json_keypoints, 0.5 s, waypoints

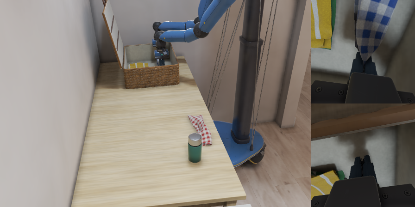R 454 -364 83, 0 0 -100, -100 0 0, 7. L 459 -125 81, 0 0 -100, -100 0 0, 7. Base. Camera 637 1765 926, -5 -85 -52, -99 10 -6
{"right": {"points": [454.1, -363.9, 202.9, 467.9, -364.4, 82.9, 440.6, -364.3, 82.9]}, "left": {"points": [459.1, -125.0, 201.3, 445.6, -125.3, 81.3, 472.6, -125.4, 81.3]}, "base": [0.0, 0.0, 0.000]}

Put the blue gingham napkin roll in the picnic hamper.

{"right": {"points": [451.3, -363.5, 170.8, 463.7, -364.0, 50.8, 439.2, -363.9, 50.8]}, "left": {"points": [453.7, -125.6, 171.1, 441.7, -125.8, 51.1, 465.8, -125.9, 51.1]}}
